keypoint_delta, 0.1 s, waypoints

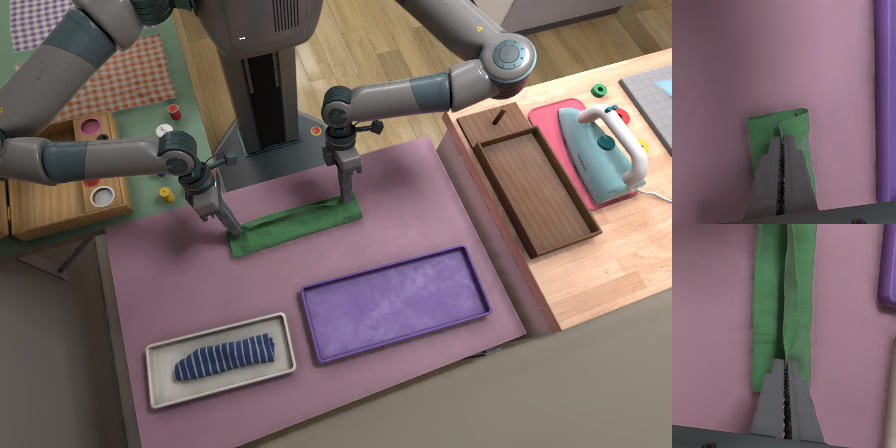R -191 965 358, 31 91 -27, 23 -35 -91, 3. L 83 966 453, 13 91 -39, 30 -41 -86, 3. Base. Camera 1019, 5 93 36, 100 -6 0

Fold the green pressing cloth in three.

R495523509504499499506494491 L497521509503496492501500499 B500500500
